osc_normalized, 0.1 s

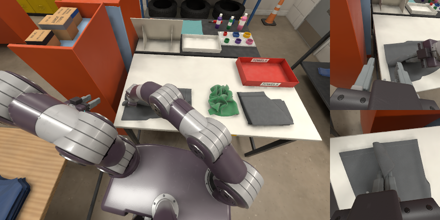R 425 313 108, 30 34 -89, 93 9 35, 6. L 311 455 248, 86 -12 -51, -14 -99 -1, 46. Base. Head 12 60. Camera 7 17 813, 49 10 -87, 20 -98 0

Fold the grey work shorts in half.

[-0.015, 0.007, -0.006, 0.003, -0.075, 0.001, 0.88, 0.000, 0.000, 0.000, 0.000, 0.000, 0.000, 0.03, 0.000, 0.000, 0.000, 0.000, 0.000]
